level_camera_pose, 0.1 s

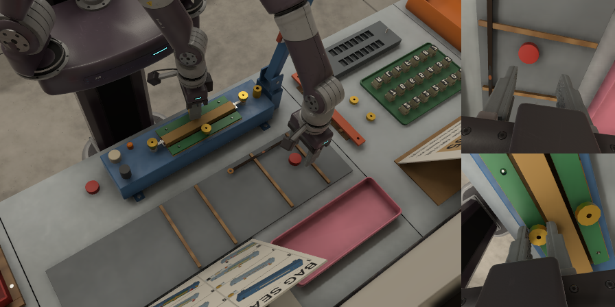R -54 889 657, 0 100 0, 31 0 -95, 23. L 216 894 544, -1 100 0, 57 1 -82, 52. Base. Camera 973, 4 86 51, 100 -5 0
R487722414500600500531500405023 L554724386499600500557501418052 B500500500

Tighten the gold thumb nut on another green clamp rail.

R486722414499600500479500402000 L554724386499600501557501418052
